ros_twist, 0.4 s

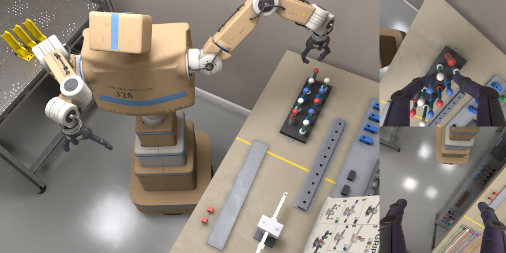R 388 -131 1257, 0 0 -100, 0 100 0, 126, tips 0 -74 146, 0 74 147. L -92 724 1061, -1 5 -100, -13 99 5, 35, tips 0 26 145, 0 -25 146. Base. Camera 947 306 2365, -49 -7 -87, 0 100 -8

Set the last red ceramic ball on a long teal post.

right_twist: {linear: {x: -0.002, y: 0.001, z: 0.001}, angular: {x: 0.00, y: 0.00, z: 0.00}}
right_gripper: {position: 0.126}
right_thumb: {thumb_x: 0.000, thumb_y: 0.000, thumb_z: 0.000}
right_index: {index_x: 0.000, index_y: 0.000, index_z: 0.000}
left_twist: {linear: {x: 0.025, y: -0.089, z: 0.044}, angular: {x: 0.00, y: 0.01, z: 0.01}}
left_gripper: {position: 0.035}
left_thumb: {thumb_x: 0.000, thumb_y: 0.000, thumb_z: 0.003}
left_index: {index_x: 0.000, index_y: 0.000, index_z: 0.000}
cmd_vel: {linear: {x: 0.000, y: 0.000}, angular: {z: 0.000}}
